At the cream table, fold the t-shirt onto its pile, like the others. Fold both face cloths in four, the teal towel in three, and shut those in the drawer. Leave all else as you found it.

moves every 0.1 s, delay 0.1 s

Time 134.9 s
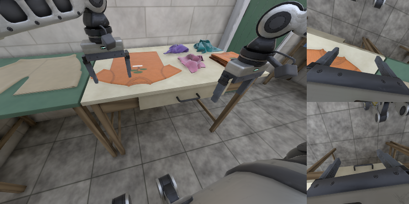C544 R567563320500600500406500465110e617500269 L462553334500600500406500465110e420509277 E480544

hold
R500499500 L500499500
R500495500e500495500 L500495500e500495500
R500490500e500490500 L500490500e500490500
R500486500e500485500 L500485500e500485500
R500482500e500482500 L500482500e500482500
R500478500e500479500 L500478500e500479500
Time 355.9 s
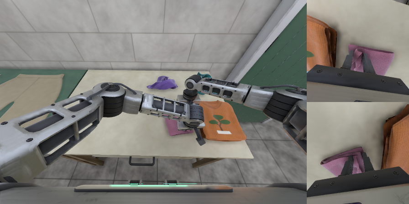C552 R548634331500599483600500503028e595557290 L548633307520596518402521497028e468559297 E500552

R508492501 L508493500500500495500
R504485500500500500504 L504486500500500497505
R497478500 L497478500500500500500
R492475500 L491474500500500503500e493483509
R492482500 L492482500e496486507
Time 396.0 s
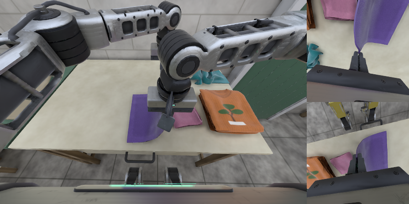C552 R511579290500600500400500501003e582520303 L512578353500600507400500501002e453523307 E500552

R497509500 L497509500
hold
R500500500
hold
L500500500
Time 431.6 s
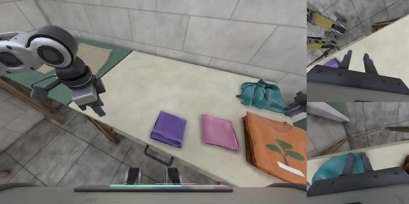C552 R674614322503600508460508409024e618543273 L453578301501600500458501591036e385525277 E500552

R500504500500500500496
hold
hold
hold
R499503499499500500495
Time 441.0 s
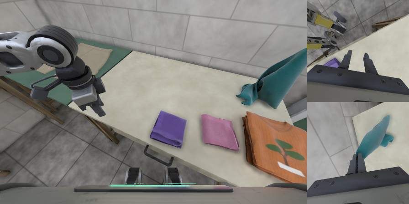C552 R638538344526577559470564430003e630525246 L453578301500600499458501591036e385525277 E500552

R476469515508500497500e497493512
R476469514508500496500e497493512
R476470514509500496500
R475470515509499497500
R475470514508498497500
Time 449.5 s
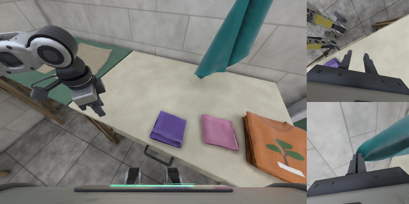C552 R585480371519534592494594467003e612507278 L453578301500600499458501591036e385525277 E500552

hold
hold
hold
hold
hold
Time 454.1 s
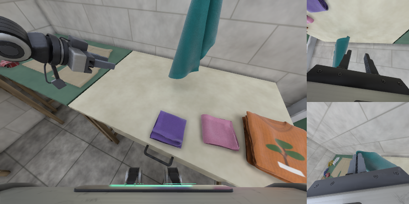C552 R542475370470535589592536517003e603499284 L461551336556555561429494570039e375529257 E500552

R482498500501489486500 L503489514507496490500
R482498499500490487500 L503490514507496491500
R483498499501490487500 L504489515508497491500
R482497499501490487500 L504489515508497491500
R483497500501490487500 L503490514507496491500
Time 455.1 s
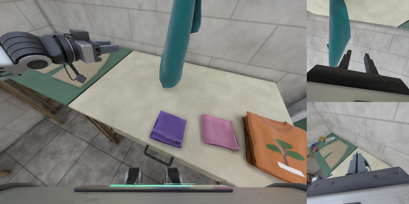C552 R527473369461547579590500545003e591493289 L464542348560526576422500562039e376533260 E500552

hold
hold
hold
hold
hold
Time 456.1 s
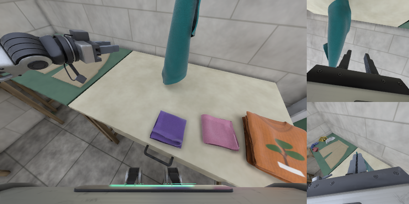C552 R527473370461547579590500544003e591493289 L464542348560526576422500562039e376533259 E500552

hold
hold
hold
hold
hold
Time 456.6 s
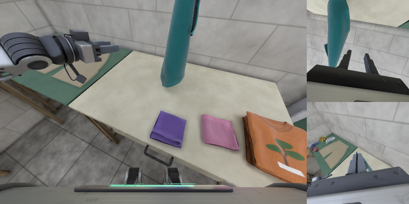C552 R527473370461547579590500544003e591493289 L464542348560526576422500562039e376533259 E500552

hold
hold
hold
hold
hold
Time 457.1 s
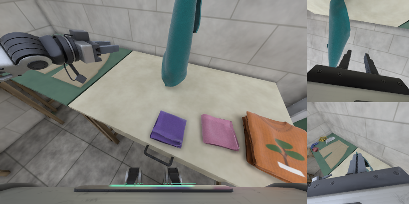C552 R527473370461547579590500544003e591493289 L464542348560526576422500562039e376533259 E500552

hold
hold
hold
hold
hold
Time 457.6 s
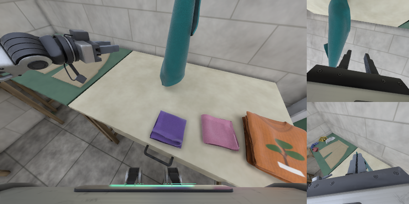C552 R527473370461547579590500544003e591493289 L464542348560526576422500562039e376533259 E500552

hold
hold
hold
hold
hold
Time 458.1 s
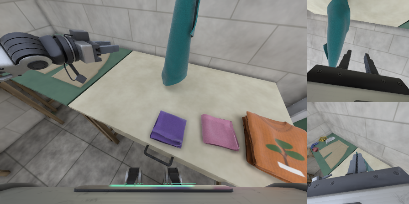C552 R527473370461547579590500544003e591493289 L464542348560526576422500562039e376533259 E500552

hold
hold
hold
hold
hold
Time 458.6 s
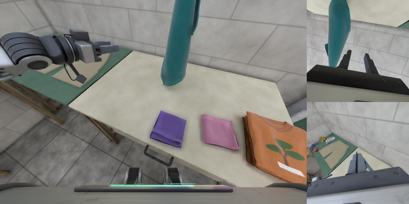C552 R527473370461547579590500544003e591493289 L464542348560526576422500562039e376533259 E500552

hold
hold
hold
hold
hold
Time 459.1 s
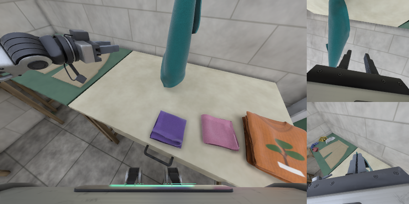C552 R527473370461547579590500544003e591493289 L464542348560526576422500562039e376533259 E500552

hold
hold
hold
hold
hold
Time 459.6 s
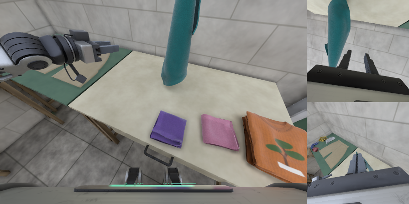C552 R527473370461547579590500544003e591493289 L464542348560526576422500562039e376533259 E500552

hold
hold
hold
hold
hold
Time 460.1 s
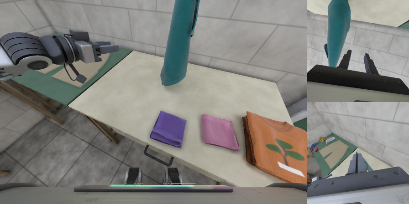C552 R527473370461547579590500544003e591493289 L464542348560526576422500562039e376533259 E500552

hold
hold
hold
hold
hold
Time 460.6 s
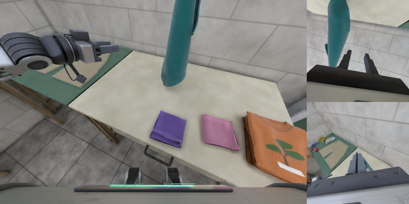C552 R527473370461547579590500544003e591493289 L464542348560526576422500562039e376533259 E500552

hold
hold
hold
hold
hold
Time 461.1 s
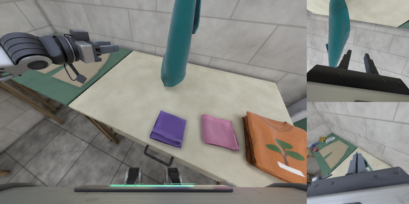C552 R527473370461547579590500544003e591493289 L464542348560526576422500562039e376533259 E500552

hold
hold
hold
hold
hold
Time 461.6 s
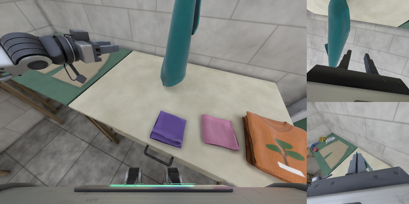C552 R527473370461547579590500544003e591493289 L464542348560526576422500562039e376533259 E500552

hold
hold
hold
hold
hold
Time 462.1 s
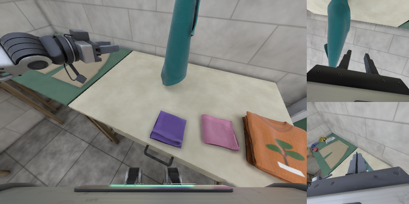C552 R527473370461547579590500544003e591493289 L464542348560526576422500562039e376533259 E500552

L501499499
L510497496501499500500
L522493491501498500500
L535490486501496500500
L543487483502495499500e520510536
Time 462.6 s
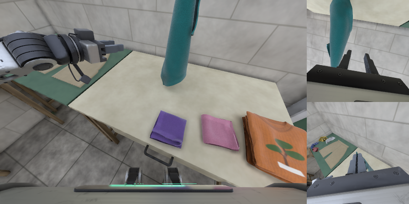C552 R527473370461547579590500544003e591493289 L472540345558525578420500560039e379536266 E500552

L545486482502495498500
L544487483502495499497
L542489486502494499500
L539490488502494499500
L537491489502495499500e546500537
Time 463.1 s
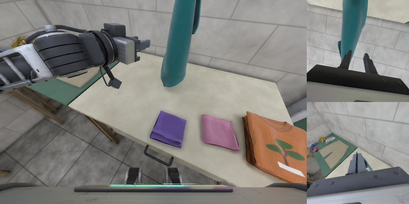C552 R527473370461547579590500544003e591493289 L496533336550520584414500551036e398541289 E500552

L535492491502495499500e547496532
L533494493502495499500
L532495495502495499497
L529496497502494499500
L527497498502494499500
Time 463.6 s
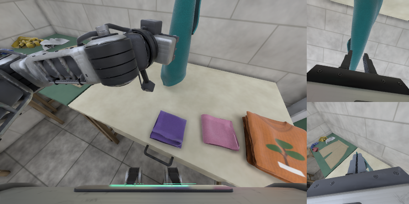C552 R527473370461547579590500544003e591493289 L513529333542516589409500542033e423540303 E500552

L524498499502495499500e535495509
L522498502502496499497
L522499509
L524502516500499500500
L525503525
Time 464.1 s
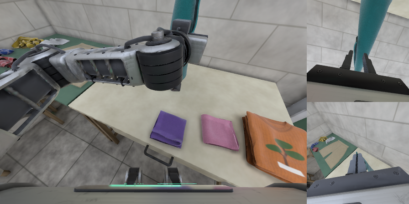C552 R527473370461547579590500544003e591493289 L526529337536513592407500536030e439539306 E500552

L525503530e516498501
L520503528e511496501
L514502521500501500497
L507502511500501500497
L502500503500500500500
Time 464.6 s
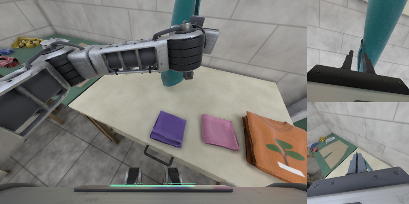C552 R527473370461547579590501544003e591493289 L535530349536514592407500537027e445538307 E500552

L500500500
hold
hold
hold
hold
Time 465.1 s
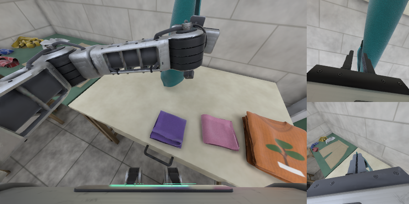C552 R527473370461547579590500544003e591493289 L535531349536514592407500536027e445538307 E500552

hold
hold
hold
hold
hold
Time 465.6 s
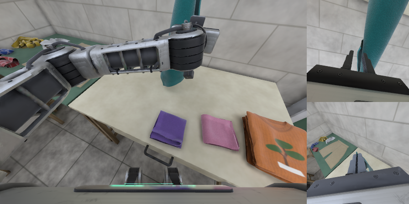C552 R527473370461547579590500544003e591493289 L535531349536514592407500536027e445538307 E500552

hold
hold
hold
hold
hold
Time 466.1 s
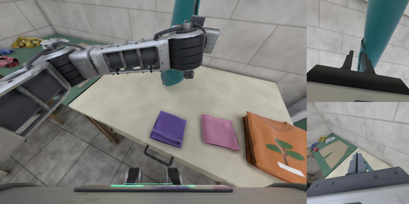C552 R527473370461547579590500544003e591493289 L535531349536514592407500536027e445538307 E500552

hold
L498500502500503500500
L496500504500506500500
L497501506500505500500
L500501506500503500500
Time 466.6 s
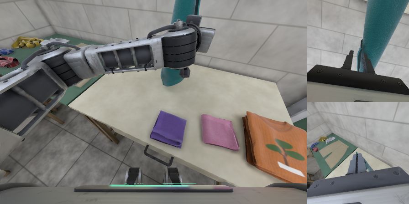C552 R527473370461547579590500544003e591493289 L534531350541514590409500542027e441538306 E500552

L503500508500502500500
L504500510
L506501512
L507501513
L506501511
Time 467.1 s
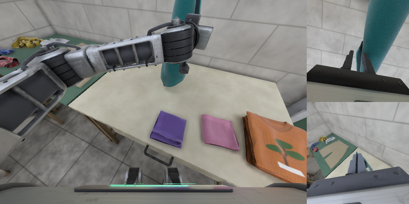C552 R527473370461547579590500544003e591493289 L537531356543514589410500543027e443539306 E500552

L504501508
L502501505
hold
hold
hold
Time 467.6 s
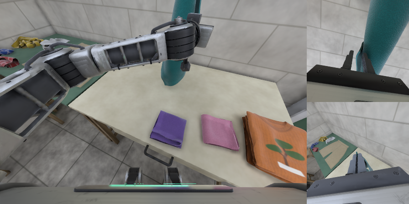C552 R527473370461547579590500544003e591493289 L538531359543514589410500543027e444539306 E500552

hold
hold
hold
hold
hold
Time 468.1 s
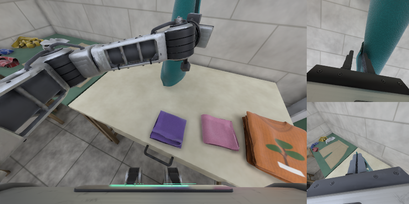C552 R527473370461547579590500544003e591493289 L538531359543514589410500543027e444539307 E500552

hold
hold
hold
hold
hold
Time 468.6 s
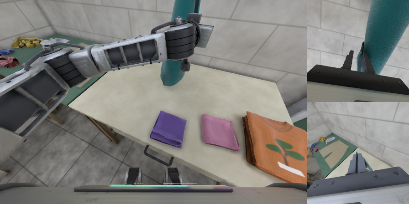C552 R527473370461547579590500544003e591493289 L538531359543514589410500543027e444539307 E500552

hold
hold
hold
hold
hold
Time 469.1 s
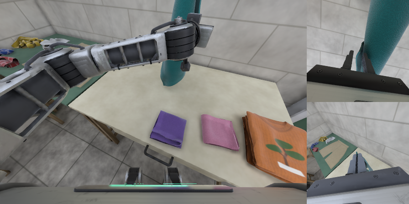C552 R527473370461547579590500544003e591493289 L538531359543514589410500543027e444539307 E500552

hold
hold
hold
hold
hold
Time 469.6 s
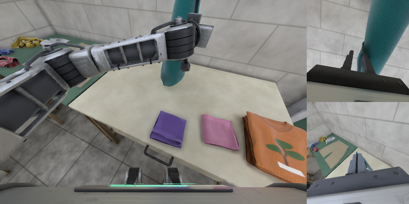C552 R527473370461547579590500544003e591493289 L538531359543514589410500543027e444539307 E500552

hold
hold
hold
hold
hold
L501500501
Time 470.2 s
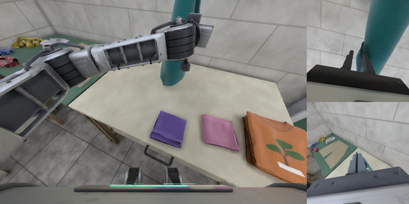C552 R527473370461547579590500544003e591493289 L538531359543514589410500543027e444539307 E500552

L502500502500499500493
L503500502
L503500502
hold
hold
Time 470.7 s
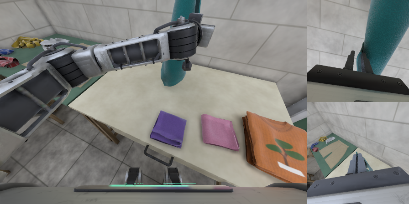C552 R527473370461547579590500544003e591493289 L539531360542514590410500543020e445539307 E500552

L500500500500500500480
hold
hold
hold
R500500500498501503500 L498499499500500501500
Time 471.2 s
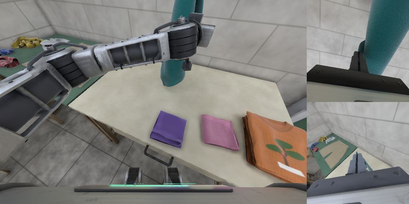C552 R527473370461547579590500544003e591493289 L539531360542514590410500543003e445539307 E500552

R500499499497503506500 L495499498500500503500
R500498498495505510500 L493498497500500504500e493491501
R500498498493507513500 L492497496500500505500
R500498498492508514500 L490497496501500506500
R500499498492508515500 L490498496501500506500
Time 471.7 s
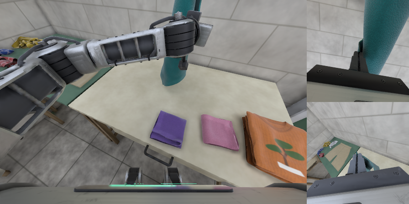C552 R527473369460548578591522534003e591493289 L535531358541517590410493543003e442535307 E500552

R500498498492507515500 L490497496501500506500
R501498498492507515500e501498498 L490497497500500506500
R500498498492507515500 L490497497500500506500
R501498498493508515500 L490497496501500506500
R501499498493508514500 L490496496501500506500
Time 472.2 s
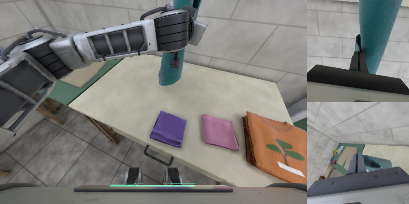C552 R528472368457547577585551516003e592493289 L530529356540520590411483543003e437532307 E500552

R501499498492507514500 L490497497500500506500
R501499499492507514500 L490497497500500505500
R501499499492508515500 L490497496501500505500
R501498498491508515500 L489497496501501506500
R501498498491507514500 L488497497501500506500
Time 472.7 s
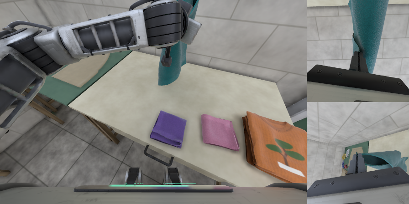C552 R528471367455547576569572495003e592494289 L524527354538523590414473543003e432528306 E500552

R501498498492507514500 L489497497501500506500e491489498
R502499498492508514500e502498498 L489497497500500506500
R503498498491508514500 L489497497500500506500
R502498498491507514500 L488496497501500506500
R503499498492507514500 L489497497501500506500
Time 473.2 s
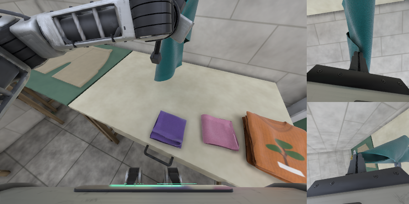C552 R529470366453548574546585474003e593493288 L518525352535526590417464543003e428523305 E500552

R503499498492507514500 L489497497500500505500
R503499498491507514500 L488496497500500505500
R502500498491508514500 L488496497501501506500
R502500498491508514500 L488496498501500506500
R503500497491507514500 L489496498500500506500
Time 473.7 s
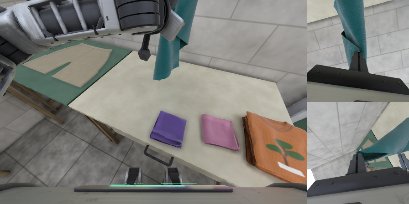C552 R531470365451547573518588456003e594494288 L512523350533529590422455543003e423520303 E500552

R504500497491507514500 L488495498500500506500
R503501498491507513500 L488495498501500506500
R503501498490508513500e504499496 L488494498501500505500
R504501498490508514500 L488494498501500505500
R504501497491507514500 L488494498501501506500
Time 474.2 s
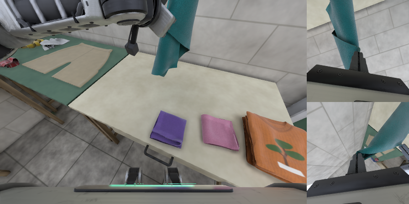C552 R532471364449548572489579440003e596495287 L505521349530531590427447543003e418517301 E500552

R504503497491507513500 L487494498500500506500
R503503498490507513500 L487494499500500506500
R503502497490507513500 L488493499501500506500
R503502497491508514500 L489493498501500506500
R503502497491507513500 L489494499500500505500
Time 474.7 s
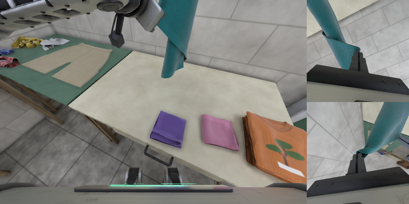C552 R534472362447547571463562431003e599497286 L499517348527533590433439543003e413513298 E500552

R502502499494504508500 L493496500500500503500
hold
L500500500
hold
R500500500500501501500
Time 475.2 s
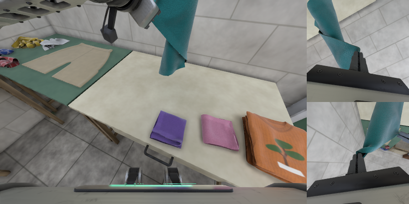C552 R535473362447547570456555429003e599497286 L497516348526534590435437543003e412512298 E500552

R501501499496504506500 L496498499501501503500
R502502498492506511500 L492495499501501505500
R502502497491507513500 L489493499501500505500e492491493
R502503497490508513500e505500495 L490492499501500505500
R503504497490508513500 L490492500501500506500
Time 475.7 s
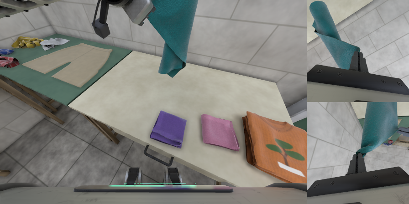C552 R536474361446547570440536429003e601498285 L493513348524535591440432542003e409509295 E500552

R502504496490507513500 L490491500500500506500
R502505497489507513500 L490491500500500506500
R502505497489507513500 L490491500501500506500
R501505497490507513500 L490492500501500506500
R501505497490507513500 L491492500501501506500
